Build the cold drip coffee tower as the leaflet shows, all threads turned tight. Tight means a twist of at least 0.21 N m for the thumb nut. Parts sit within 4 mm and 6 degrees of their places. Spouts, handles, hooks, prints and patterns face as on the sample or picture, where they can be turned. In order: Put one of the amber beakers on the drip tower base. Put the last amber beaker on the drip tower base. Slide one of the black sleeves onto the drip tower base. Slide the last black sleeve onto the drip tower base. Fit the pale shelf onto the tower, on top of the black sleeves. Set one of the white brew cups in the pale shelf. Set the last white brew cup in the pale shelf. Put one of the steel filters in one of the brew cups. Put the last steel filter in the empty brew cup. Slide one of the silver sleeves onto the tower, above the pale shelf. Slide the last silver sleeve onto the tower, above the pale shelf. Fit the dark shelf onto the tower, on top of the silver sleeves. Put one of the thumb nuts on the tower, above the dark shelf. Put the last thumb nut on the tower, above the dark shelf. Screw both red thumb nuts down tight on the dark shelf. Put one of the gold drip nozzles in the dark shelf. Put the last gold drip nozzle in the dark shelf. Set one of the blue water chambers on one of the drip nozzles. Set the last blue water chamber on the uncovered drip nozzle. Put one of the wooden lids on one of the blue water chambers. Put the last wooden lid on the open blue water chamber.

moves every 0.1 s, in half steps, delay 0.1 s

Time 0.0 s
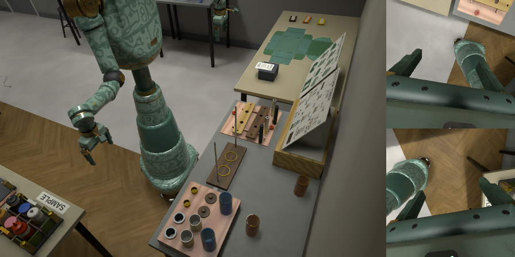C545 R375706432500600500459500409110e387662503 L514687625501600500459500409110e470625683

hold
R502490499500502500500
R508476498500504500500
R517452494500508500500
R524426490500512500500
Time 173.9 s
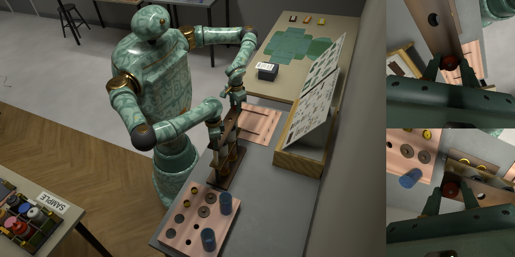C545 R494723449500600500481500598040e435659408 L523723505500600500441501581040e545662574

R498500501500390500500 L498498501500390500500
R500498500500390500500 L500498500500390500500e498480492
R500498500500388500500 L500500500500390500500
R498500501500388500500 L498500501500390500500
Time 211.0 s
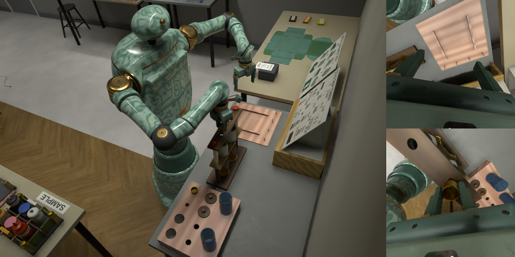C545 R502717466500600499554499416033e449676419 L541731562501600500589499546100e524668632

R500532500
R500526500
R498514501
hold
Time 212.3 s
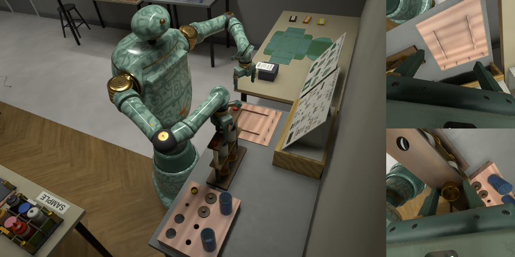C545 R502723466500600499554499416050e448678419 L541731562501600500589499546100e524668632

R496450500
R494426496
R485422487
R475438477
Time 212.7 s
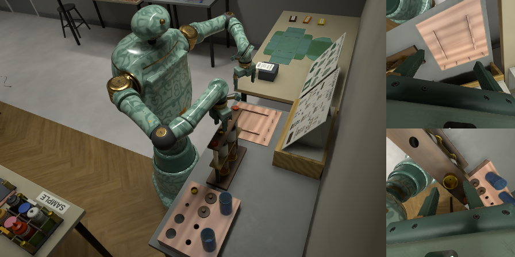C545 R501711465501600499554499416050e449673418 L541731562501600500589499546100e524668632

R460468464
R445502449
R439532441
R436550440
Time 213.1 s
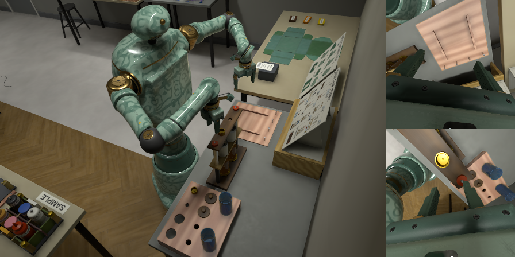C545 R492707456501600499554499416050e440668411 L541731562500600500589499546100e524668632

R436560440
R436564440
R438568444
R442574446
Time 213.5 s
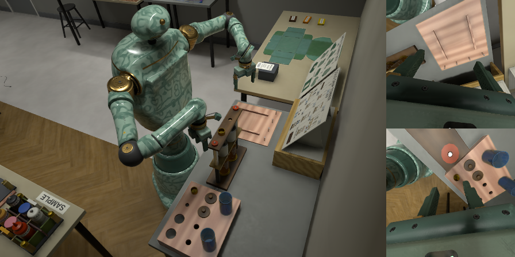C545 R478721443501600500554499416050e420675404 L541731562500600500589499546100e524668632

R449580452
R455586460
R464594469
R474600475
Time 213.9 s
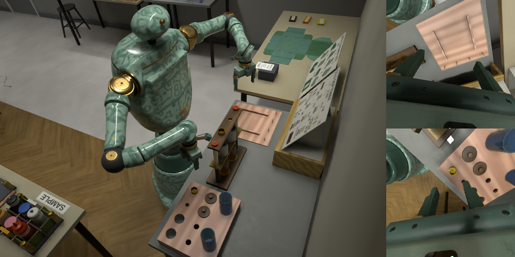C545 R467739433500600500554500416050e403681403 L541731562501600500589499546100e524668632

R483602484
R491604491
R496604497
R501602502
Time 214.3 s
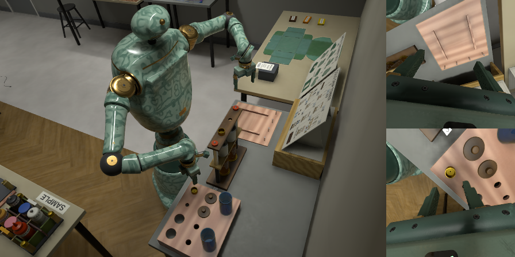C545 R464766429500600500554500416050e398693407 L541731562501600500589499546100e524668632

R501586502
R501560502500500500500
R503532501
R500512500
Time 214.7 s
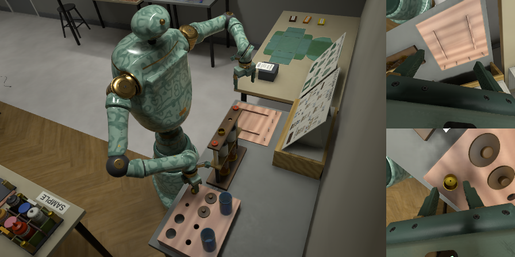C545 R464780430500600500554500416050e399700410 L541731562501600500589499546100e524668632

hold
hold
hold
R501506502
R501516502
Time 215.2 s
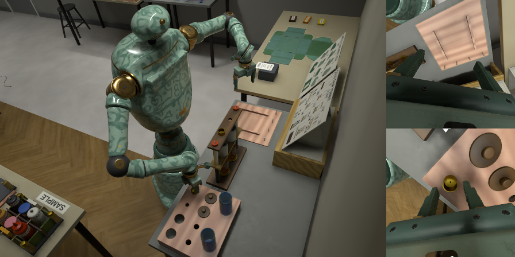C545 R464781430500600500554500416050e399700411 L541731562501600500589499546100e524668632

R498526501
R497532499e507508505
R500524500
R502514499
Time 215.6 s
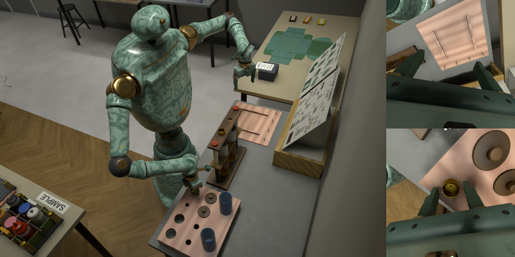C545 R464787430500600500554500416050e401702412 L541731562501600500589499546100e524668632

R498508501
hold
R500498500
R500498500500500500460
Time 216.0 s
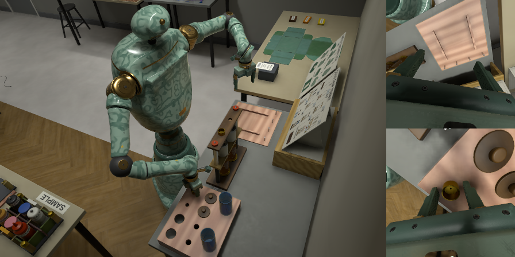C545 R464788430500600500554500416050e401703412 L541731562501600500589499546100e524668632

R500498500500500500460
R500500500500500500468
hold
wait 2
R500482500
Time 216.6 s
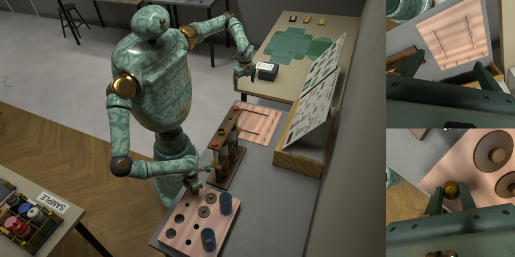C545 R464788430500600500554500416032e401703412 L541731562501600500589499546100e524668632

R500460500
R500432500
R498408501
R501394502
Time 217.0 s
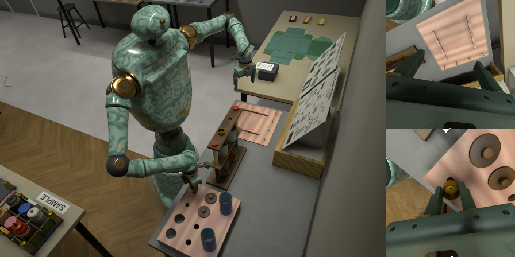C545 R464774430500600500554499416032e399696409 L541731562501600500589499546100e524668632

R502392504
R501392511
R504394521
R509400536
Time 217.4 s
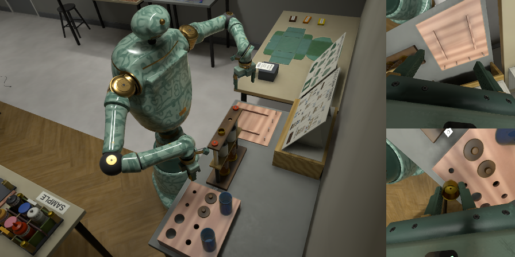C545 R465750432500600500554499416032e398687404 L541731562501600500589499546100e524668632

R513408549
R516422563
R519436573
R524446584e585490509
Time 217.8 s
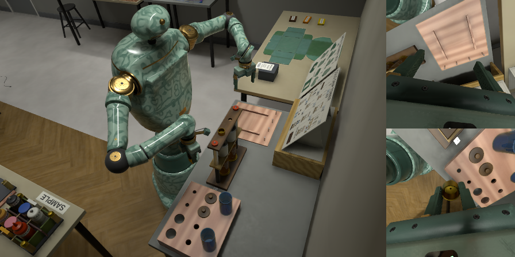C545 R468735443500600499554499416032e405684403 L541731562501600500589499546100e524668632

R530454592
R541456591
R554458585
R563458576
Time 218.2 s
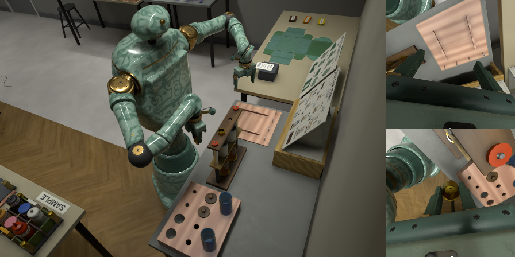C545 R477723464500600499554500416032e432681410 L541731562501600500589499546100e524668632

R571460570
R578460562
R583462554
R589466552
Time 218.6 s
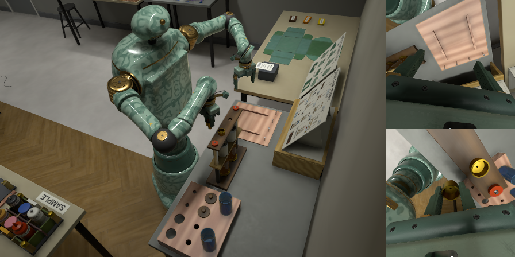C545 R492716477499600499554500416032e448677419 L541731562501600500589499546100e524668632

R591470548
R581482542
R569496535
R544512521
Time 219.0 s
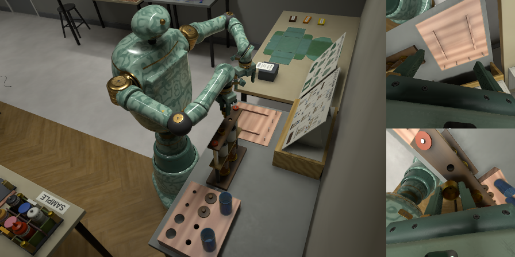C545 R512711488499600499554500416032e465671435 L541731562501600500589499546100e524668632

R517522507
R504518498
hold
hold
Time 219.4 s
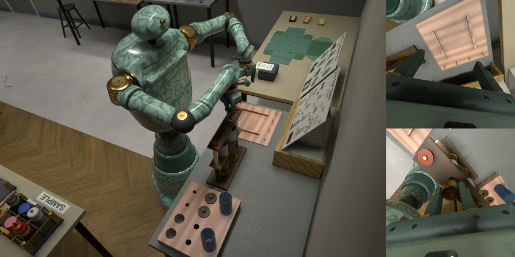C545 R514714489500600500554500416032e466673437 L541731562501600500589499546100e524668632

hold
R499502498
R499506498
R499514498
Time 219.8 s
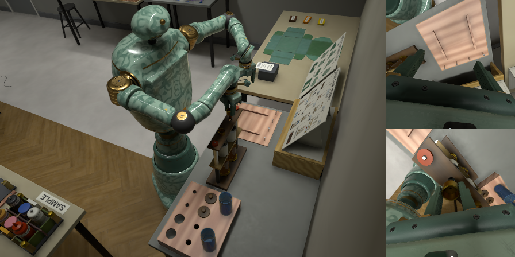C545 R514715489500600500554500416032e466673437 L541731562501600500589499546100e524668632

R499524498
R500532500
R498534501
R498524501
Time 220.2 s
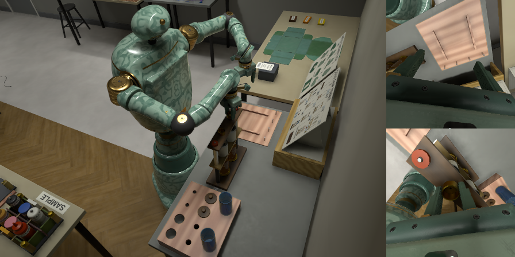C545 R514721489500600500554500416032e465676437 L541731562501600500589499546100e524668632

R498514501
R500506500
hold
hold
R500500500500500500517
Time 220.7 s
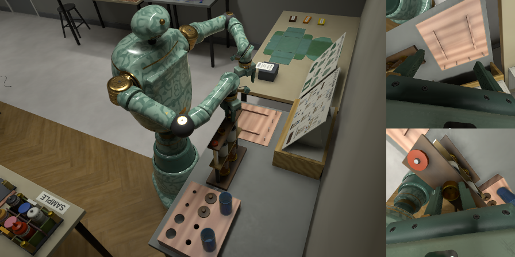C545 R514724489500600500554500416032e465679437 L541731562501600500589499546100e524668632

hold
hold
hold
hold
R498484501
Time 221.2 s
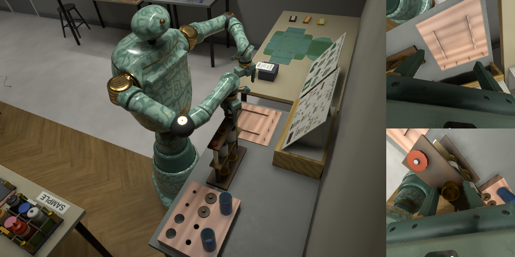C545 R514724489500600500554500416049e465679437 L541731562501600500589499546100e524668632

R499468498
R499450494
R501442484500500500531
R506456459
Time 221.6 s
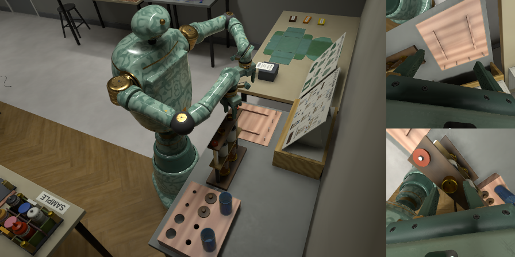C545 R514716488500600500554500416050e465674437 L541731562501600500589499546100e524668632

R512480434
R514504417
R516524407
R515536405
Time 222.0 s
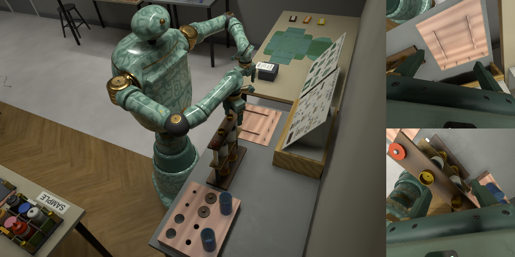C545 R517713473500600500554500416080e461670430 L541731562501600500589499546100e524668632

R513540406
R510542408
R505542408
R498544407
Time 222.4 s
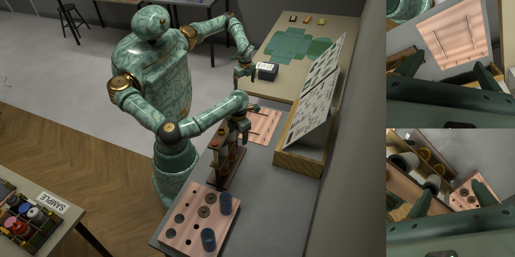C545 R520722452500600500554500416080e455673423 L541731562501600500589499546100e524668632

R490546409
R480548411
R474548412
R465550417
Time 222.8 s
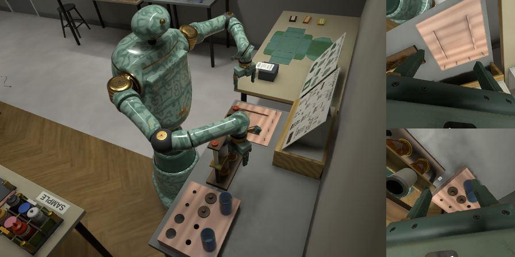C545 R516734429500600500554500416080e445678416 L541731562501600500589499546100e524668632

R459548422
R455550424
R454552427
R455556433
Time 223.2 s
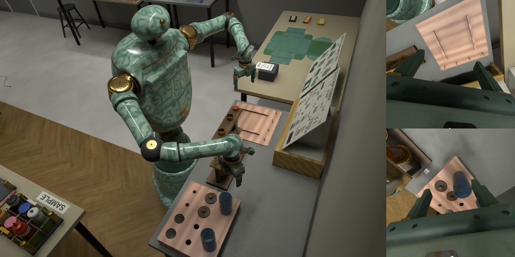C545 R507745412500600500554500416080e435683412 L541731562501600500589499546100e524668632

R461556441
R475548463
R487536484
R496518496
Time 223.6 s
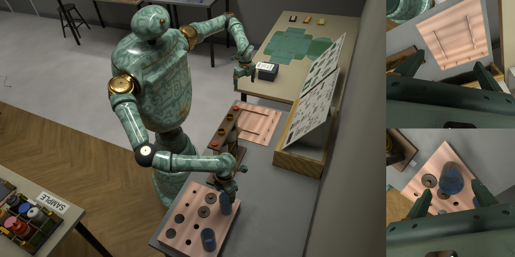C545 R501755404500600500554500416080e431687411 L541731562501600500589499546100e524668632

R500504500
hold
hold
R500516500
R500534500
